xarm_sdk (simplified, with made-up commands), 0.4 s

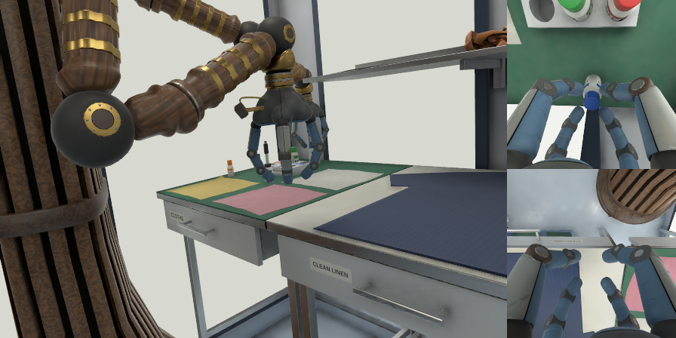R 379 -220 929, 0 0 -100, 41 91 0, 55, tips 0 -37 179, 37 0 179, 0 37 179, -37 0 179. L 808 501 888, 6 -3 -100, -91 41 -7, 44, tips 0 32 178, 32 0 179, 0 -31 178, -32 0 179. Base. Camera 70 -956 1083, 30 94 -17, 94 -32 -11
right.set_servo_cartesian([378.8, -219.6, 929.5, -179.9, -0.2, 156.1])
right.set_gripper_position(238)
right.move_thumb(0.0, -37.1, 179.1)
right.move_index(37.3, 0.0, 178.9)
right.move_middle(0.0, 37.2, 178.9)
right.move_ring(-37.3, 0.0, 178.9)
left.set_servo_cartesian([808.1, 500.9, 888.3, -176.2, -0.1, -114.4])
left.set_gripper_position(190)
left.move_thumb(0.0, 31.9, 178.4)
left.move_index(31.6, 0.2, 178.9)
left.move_middle(0.2, -31.4, 178.4)
left.move_ring(-31.6, 0.3, 178.6)
base.move(0.0, 0.0, 0.0)

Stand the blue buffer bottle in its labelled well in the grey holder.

right.set_gripper_position(237)
right.move_thumb(0.0, -36.6, 178.4)
right.move_index(36.9, 0.0, 179.4)
right.move_middle(0.0, 36.8, 179.4)
right.move_ring(-36.9, 0.0, 179.4)
left.set_servo_cartesian([808.3, 501.2, 882.2, -176.1, -0.1, -114.3])
left.set_gripper_position(191)
left.move_thumb(0.0, 31.2, 178.4)
left.move_index(30.6, 0.3, 178.1)
left.move_middle(0.2, -31.6, 178.4)
left.move_ring(-31.8, 0.3, 178.6)
base.move(-0.1, -0.2, 0.0)
